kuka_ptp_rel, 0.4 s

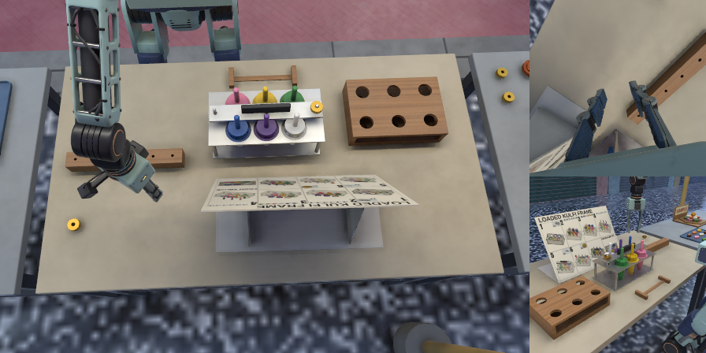R joints -2 44 -10 89 9 48 23, 580 -50 124, -1 0 -100, -57 -82 0, 47. Torso joints 405. Base. Camera 866 207 1022, -32 2 -95, 5 100 1

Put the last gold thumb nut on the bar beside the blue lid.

PTP_REL {A1 9.90, A2 5.59, A3 3.71, A4 -8.07, A5 -3.03, A6 1.99, A7 -19.11}
